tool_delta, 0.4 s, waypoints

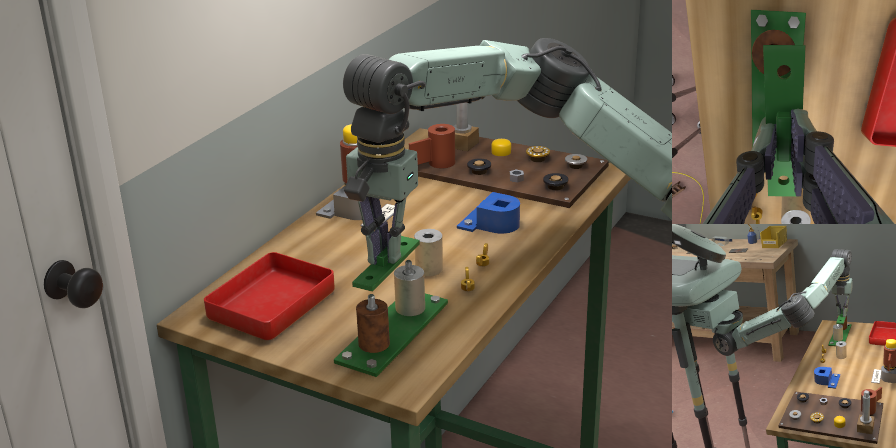R 21 736 1301, 0 100 0, -86 0 51, 12. Base. Camera 867, -3 47 88, 100 7 0

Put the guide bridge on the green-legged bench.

R415567552500500472488 B500500500
